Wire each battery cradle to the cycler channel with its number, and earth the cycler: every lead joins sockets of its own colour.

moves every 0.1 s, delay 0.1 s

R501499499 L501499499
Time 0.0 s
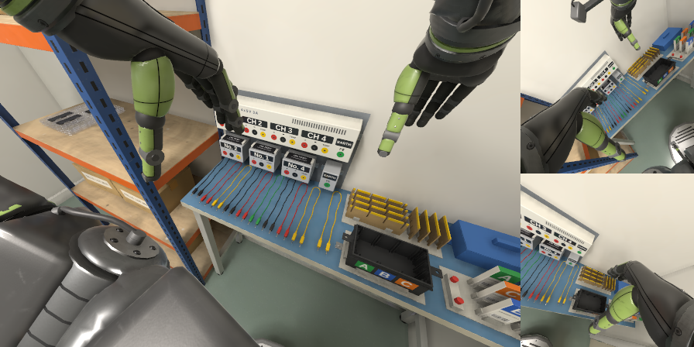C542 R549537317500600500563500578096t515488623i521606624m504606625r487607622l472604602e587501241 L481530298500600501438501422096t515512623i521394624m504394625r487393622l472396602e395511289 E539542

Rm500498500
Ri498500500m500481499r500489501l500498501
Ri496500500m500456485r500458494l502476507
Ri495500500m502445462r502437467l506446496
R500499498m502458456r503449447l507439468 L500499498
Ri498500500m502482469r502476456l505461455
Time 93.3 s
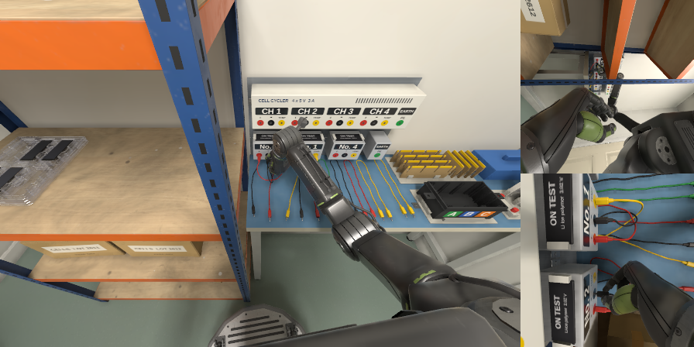C548 R507631388445555563557580481000t511540623i516559625m507545562r490543556l478542551e555608300 L444639236575434504492485401010t515466625i521441626m504441626r487440622l472438609e433609175 E491549

R498498512497503501500
R499498511t508524489
R500497510
R501496509
R499496508
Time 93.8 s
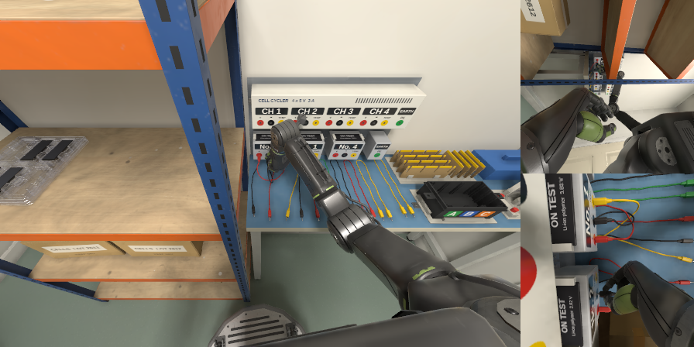C548 R507631389447558562556579474000t507543622i516560626m507545562r490543556l478542551e551605303 L444639236575434504492485401010t515466625i521441626m504441626r487440622l472438609e433609176 E491549

R497497508
R496498507t512521491
R495498507
hold
hold
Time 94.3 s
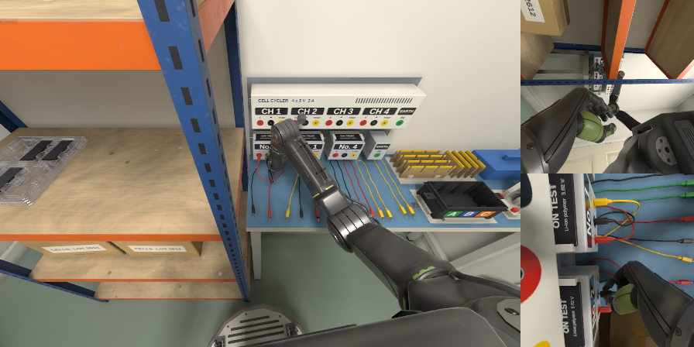C548 R507631389447558562556579474000t506544621i517560626m507545562r490543556l478542551e551605303 L444639236575434504492485401010t515466625i521441626m504441626r487440622l472438609e433609175 E491549

R495499508499502500500
R494499509496503500500
R493499509496503501500
R493499509497503501500
R494498510
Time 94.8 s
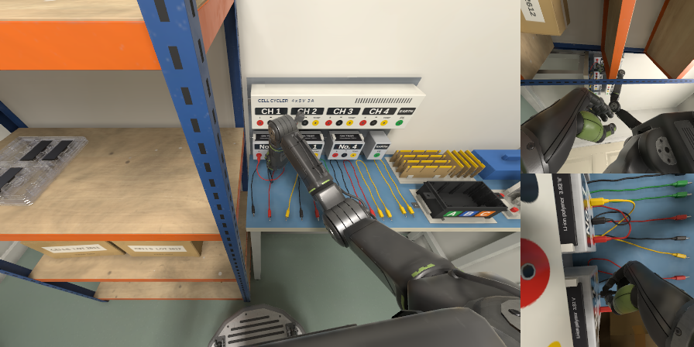C548 R506631390450562560555577466000t506544621i517560626m507545562r490543556l478542551e548602305 L444639236575434504492485401010t515466625i521441626m504441626r487440622l472438609e433609176 E491549

R496497510
R498497509
R499496509
R499496509
R499496510
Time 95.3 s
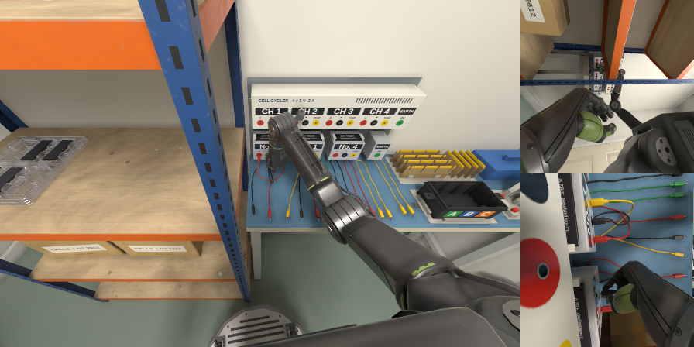C548 R507630390451563560555576464000t505546620i517561626m507545562r490543556l478542551e548601306 L444639236575434504492485401010t515466625i521441626m504441626r487440622l472438609e433609175 E491549

R499496509
hold
hold
R499498504t510513495i503476491
R500500500t504505499i501492498
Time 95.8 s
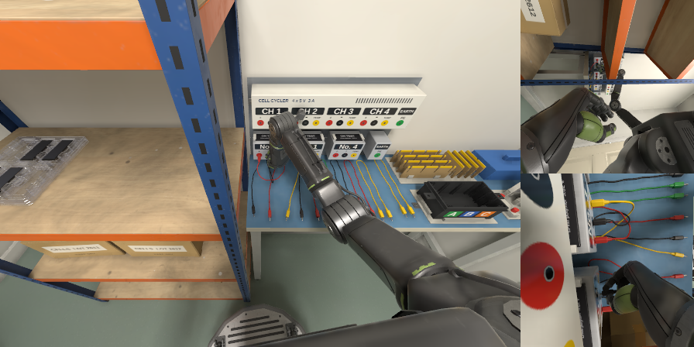C548 R507630390451563560554576464000t504546620i517561626m507545562r490543556l478542551e548601306 L444639236575434504492485401010t515466625i521441626m504441626r487440622l472438609e433609175 E491549

R500500500t499499500i499501500
R501500500t499498500i496504500
R501499499500500500500
R502498496i499501500
R505493490e509504497
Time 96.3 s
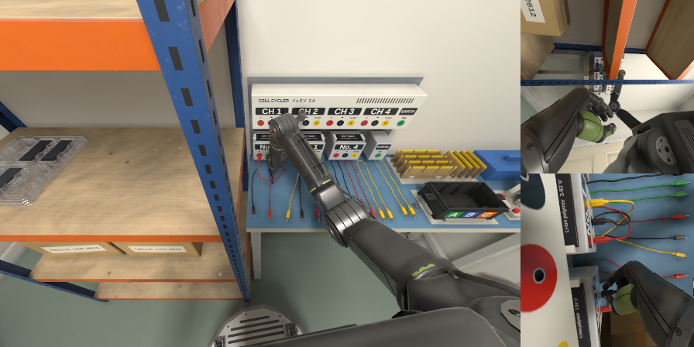C549 R507630389451562561554577465000t504544620i518564626m507545562r490543556l478542551e549602304 L444639235575434504492485401010t515466625i521441626m504441626r487440622l472438609e433609174 E491549

R509489485500498499500
R510488482498486495500
R507490482496472490500t504495502i499497499m500499504r500499502l500500502
R503493484496462486500t507492503m500499506r500498506l500499503
R500497486497458484500t508492503i499497499m500500507r500499505l501498506
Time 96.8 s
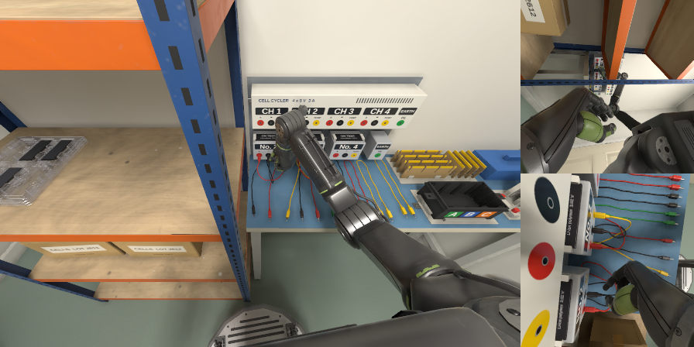C549 R511625380443569544569569480000t506542621i517563626m507544564r490542557l478541552e555603304 L444639235575434504492485401010t515466625i521441626m504441626r487440622l472438609e433609175 E491549

R496500488499457482500t506494502m500500507e514486510
R493502489501458480500t504497501r500500502l500500503
R492504489504460477500t502498501m500499503r500500502l500500502
R490506489507462474500m500500502r500500502
R488507490511464472500t501499500r500500502
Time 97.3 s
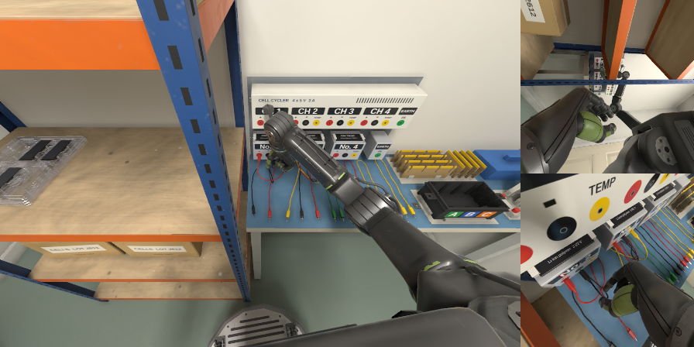C549 R508627372456590505582538543003t514534624i516561625m507543573r490541563l479540558e561597308 L444639235575434504492485401010t515466625i521441626m504441626r487440622l472438609e433609174 E491549

R488507491515466472500r500500502l500500501
R488510493514465475500e508495502
R489513496511463479500r500499501
R492514502508465483500r500499501l500499501
R494515506505471487500t500504500i500496500
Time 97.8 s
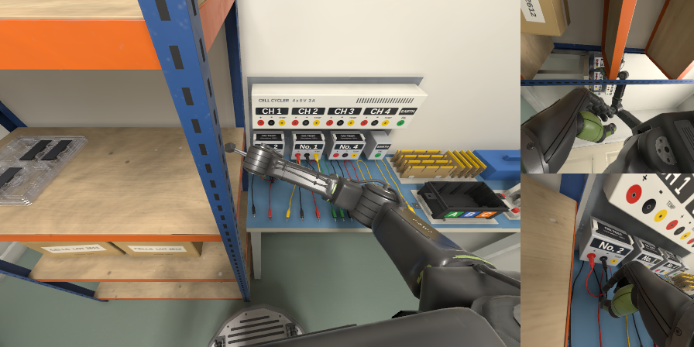C549 R503633369497599512542490590004t515533624i516561625m507544574r490541565l478540559e564594310 L444639235575434504492485401010t515466625i521441626m504441626r487440622l472438609e433609174 E491549

R497516509502483492500
R500518510t500502500i500498500
R500515510t501504499i501495498l501500499
R501510511t500499500i500499500l501500500
R501506512t501506498i501493498m499500500r500500499l501501499
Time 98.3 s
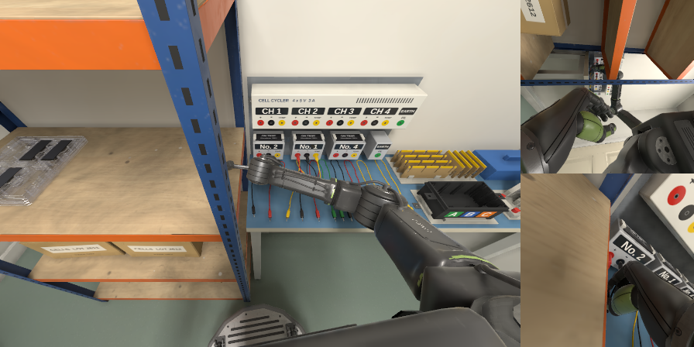C549 R502641374504599515521484596000t515537624i516557625m507543573r490540566l478539560e565594309 L444639235575434504492485401010t515466625i521441626m504441626r487440622l472438609e433609174 E491549

R502503513500500501500t501512496i502488496m499500498r500500497l500500498
R503501514t502517494i503483493m500500497l501500497e498495504
R503501514m500501498r500500497l501500497e498494504
R503502514t501513495i502488494m500502499r500500497
R503503514t499496502i499506502m499505509r500500502l500500502
